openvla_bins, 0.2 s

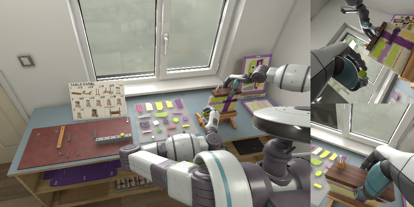R 501 -87 1299, -35 75 56, -23 -65 73, 54, tips 21 15 153, 30 89 155, 6 90 154. L 323 68 1202, -26 -21 94, -43 90 8, 18, tips 21 -38 153, 34 -76 155, 9 -77 154. Base. Camera 1112, 2 -75 -67

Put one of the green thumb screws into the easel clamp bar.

128 128 128 128 128 128 84 128 128 128 128 128 128 128 128 128 163 119 121 154 126 135 8 128 128 128 128 128 128 128 128 128 128 128 128
